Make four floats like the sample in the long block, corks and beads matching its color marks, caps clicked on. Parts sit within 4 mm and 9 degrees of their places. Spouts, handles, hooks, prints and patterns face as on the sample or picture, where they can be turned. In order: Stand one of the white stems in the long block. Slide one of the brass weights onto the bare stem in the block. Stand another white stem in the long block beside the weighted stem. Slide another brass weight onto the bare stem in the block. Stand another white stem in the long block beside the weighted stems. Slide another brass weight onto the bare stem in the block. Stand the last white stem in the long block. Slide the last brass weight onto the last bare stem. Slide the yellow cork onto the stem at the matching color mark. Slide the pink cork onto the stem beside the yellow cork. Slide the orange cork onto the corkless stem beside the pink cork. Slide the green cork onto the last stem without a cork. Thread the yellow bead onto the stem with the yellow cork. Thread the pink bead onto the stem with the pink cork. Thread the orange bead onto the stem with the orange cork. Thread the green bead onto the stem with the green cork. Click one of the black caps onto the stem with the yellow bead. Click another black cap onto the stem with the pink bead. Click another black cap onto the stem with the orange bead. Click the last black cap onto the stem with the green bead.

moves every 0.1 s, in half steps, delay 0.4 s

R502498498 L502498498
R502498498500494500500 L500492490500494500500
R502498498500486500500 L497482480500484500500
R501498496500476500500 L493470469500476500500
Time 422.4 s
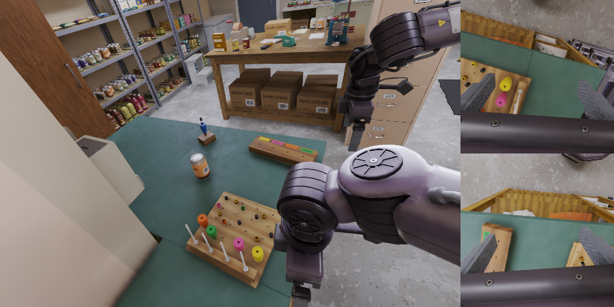C540 R571606372500600500472500404110e645531354 L514610287500600500472500404110e566525221

R501498496500468500500 L492462461500468500500
R503498495500462500500 L489460457500464500500
R504498497500460502500 L489460455500464500500
R502498498500460502500 L489460455500464500500
R502498498502460500500 L491460457500464500500
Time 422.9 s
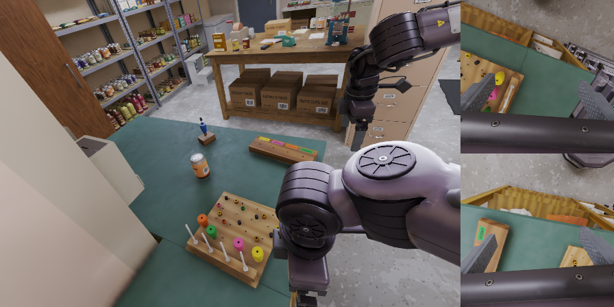C540 R570606372500600499486499401110e645530353 L513606283500600500486500401110e567524219

R502498498502460500500 L489458457500464500500
R502498498500462500500 L489458457500464500500
R502498498500462500500 L490462459500466500500
R502498498500460500500e492500503 L492466463500470500500
R501498496500460500500 L495474470500478500500
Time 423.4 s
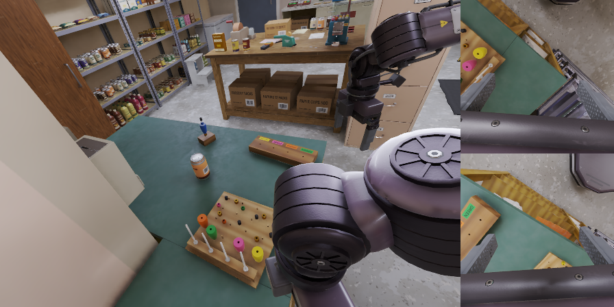C540 R571606372500600500524500403110e645529351 L509595271500600500521500402110e570521212

R502500498500460500500 L497484482500486500500e495504505
R502500498500466500500e494500501 L499492492e491506507
R502498498500476500500 L501498496e493504507
R502498498500486500500
R501498496500494500500
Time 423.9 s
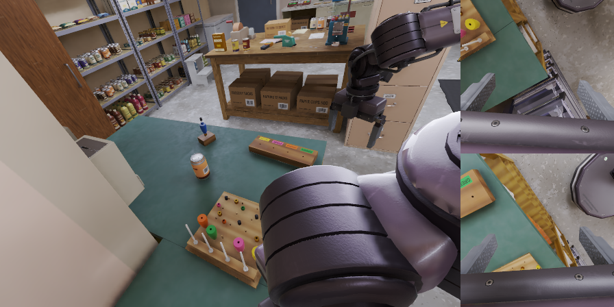C540 R571606372500600500559500419110e645528351 L507586262500600500546500411110e573518208

hold
hold
R502498498
hold
hold
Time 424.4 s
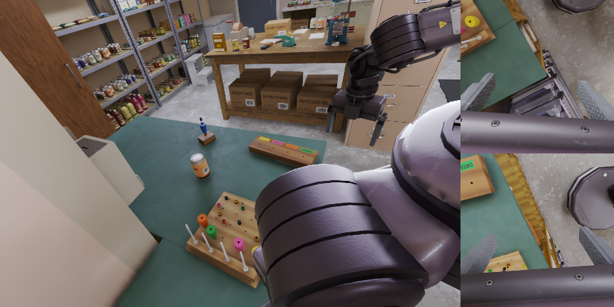C540 R571606372500600499571499430110e644528350 L507585262500600500548500412110e572519208

R503496495 L503498495
hold
R503496495
L501498496
hold
R502498498
R502492498e496492501 L502492498e497494507
R502480498e496480503 L502480498e497482507
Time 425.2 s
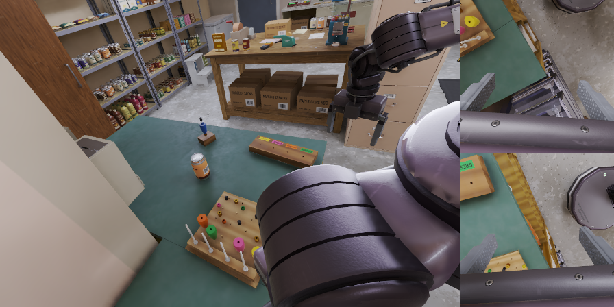C540 R571605372500600499571499430110e645528350 L507585261500600500548500412110e572519208

R502466498e496468503 L504468497e497470505
R501456496e496460501 L503458495e499464506
R501448496e495456495 L501448496e502462510
R502452498e495458497 L502452498e500462510
R502458498e496460501 L502460498e497462507
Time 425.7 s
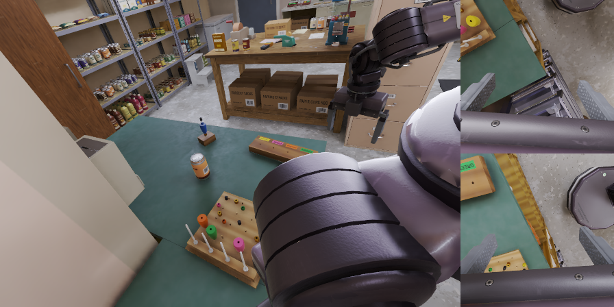C540 R571602372500600499571499430110e645526350 L507582261500600500548500412110e572517208

R502460498e496460503 L502462498e497462505
R502460498e496460503 L501460496e497462505
R502458498e496460501 L501458496e497462507
R501458496e496460501 L501458496e497462507
R501458496e496460501 L504460497e497462507
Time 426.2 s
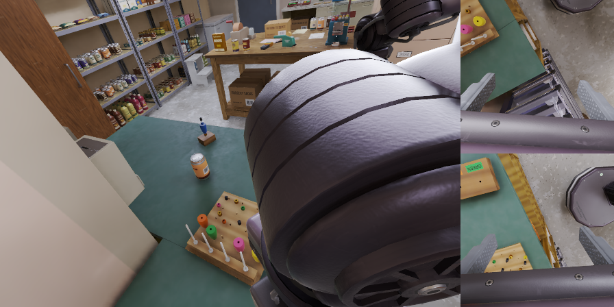C540 R571590372500600499571500430110e645514349 L507570261500600500548500412110e573506209

R504458497e496460501 L504460497e495464507
R504460497e496460501 L501462496e495464505
R502460498e494460503 L501462496e497462505
R501460496e494460503 L501460496e497462507
R501460496e494460501 L502458498e497462507
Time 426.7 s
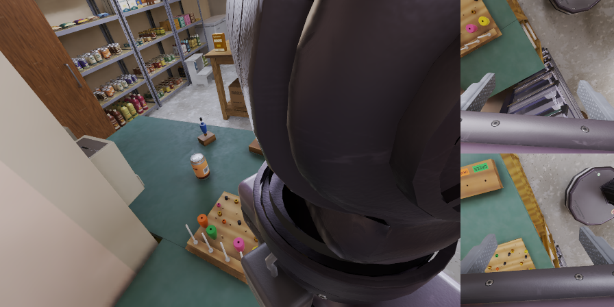C540 R571579372500600499571499430110e645503349 L507559261500600500548500412110e573495209

R502462498e494462503 L504462497e495464505
R502470498e495466507 L503472495e490466502
R502482498e497476507 L501484496e490476502
hold
L502500498500498500500
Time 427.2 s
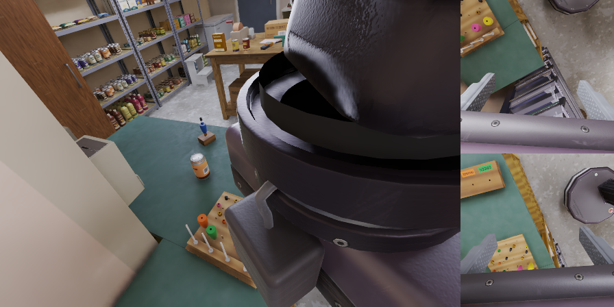C540 R571568372500600499571499430110e645492349 L507548261500600500548500412110e573484209

R501498496
hold
hold
B502499499
B509495497
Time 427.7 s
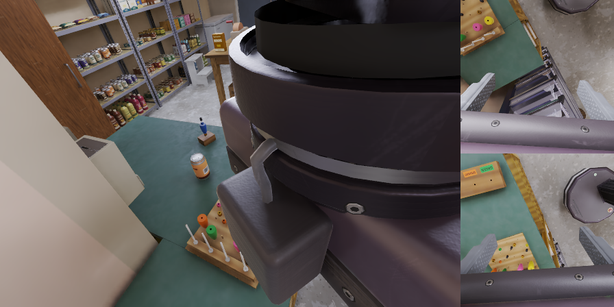C540 R571565372500600499571499430110e645487350 L507545261500600500548500412110e572478208

B519489493
B529484489
R493504509500500500500 B536479485
B541476483
B543475483
B542476484
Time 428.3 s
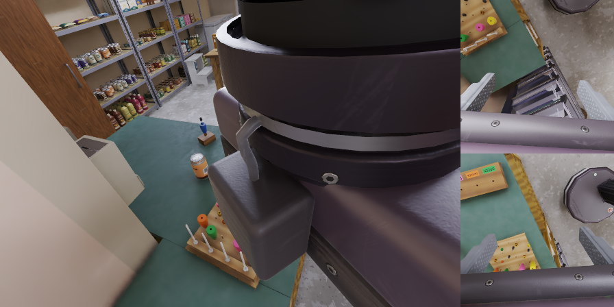C540 R570564374500600500571500429110e642487353 L505544264500600501547501412110e569478212

B538478485
B532481487
B524486490
B514492494
hold
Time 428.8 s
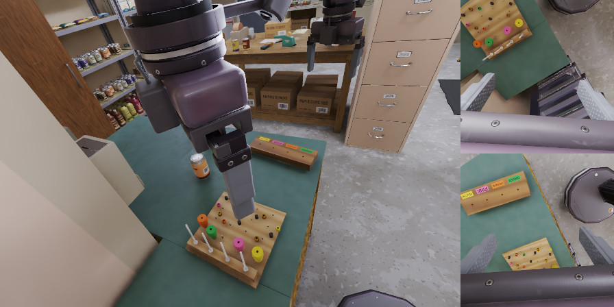C540 R559565399500600500566500425110e632487371 L487545294501600500542499409110e549478235

hold
hold
hold
hold
hold
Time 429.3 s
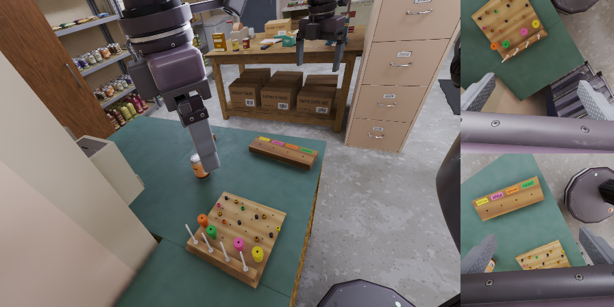C540 R555565411500600499564500423110e628487380 L480545308501600500539499408110e540478246

hold
hold
hold
hold
R501498496
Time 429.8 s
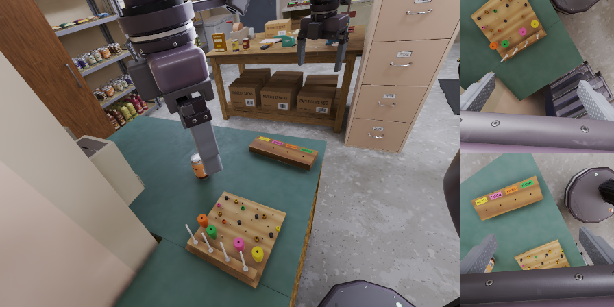C540 R555565410500600500564500423110e627487380 L480545307500600500539500408110e540478247

R500502502
R503504506498498502500
R507504507497496507500
R512506510497496509500
R514512512496494511500 L505498495
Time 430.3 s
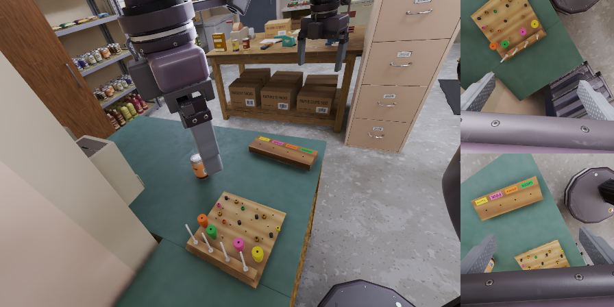C540 R556565409500600500564500423110e627487380 L481545306500600500539500408110e540478247

R512518514494492513500
R511524517494488515500e531538528
R509530517495486517500e535548533
R504538514493484519500e536556535
R497546507493480521500e533560533
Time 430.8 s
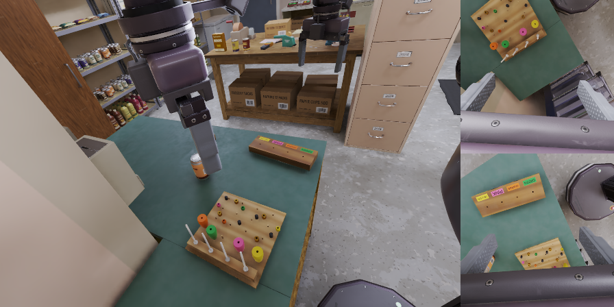C540 R557567413494600497566502425110e632491383 L480545307500600500539500408110e540478247

R490552500493478523500e530570536
R480556489494474525500e524578539
R466560479494470527500e514584540
R452562467494466527500e502586540
R438562453496462529500e488590540
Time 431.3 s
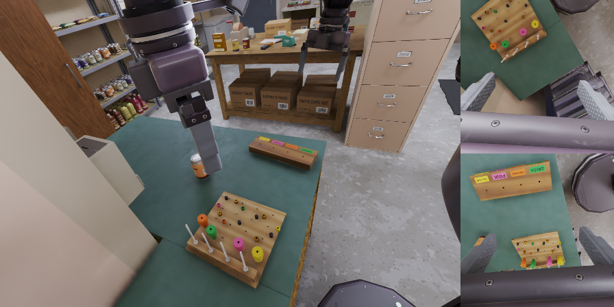C540 R558577417478597487576509435110e642505391 L480545307500600500539500408110e540478247

R426558439501458530500e476594540
R415550422503454532500e459594539
R409542407505452532500e447586539
R405532395509448533500
R403522385513446534500e421566528
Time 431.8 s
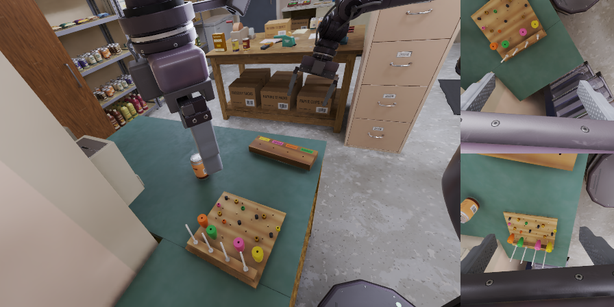C540 R547594411460587472587527460110e646528401 L480545307500600500539500408110e540478247

R406512375515444534500e408552522
R413502368519442533500e399538516
R424498364524442535500e394522510
R436496364528442534500e393506502
R449492368530444534500e394492496
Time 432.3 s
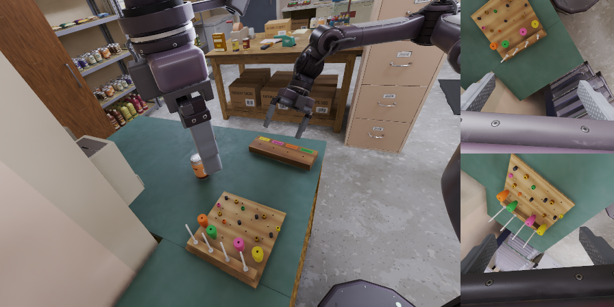C540 R521606385452575455583556506110e630550410 L480545307500600500539500408110e540478247

R461494377533444531500e395480488
R472498387535446531500e402470483
R480500400535448529500e411462475
R489506415537452527500e417458472
R493506428537454527500e426448467
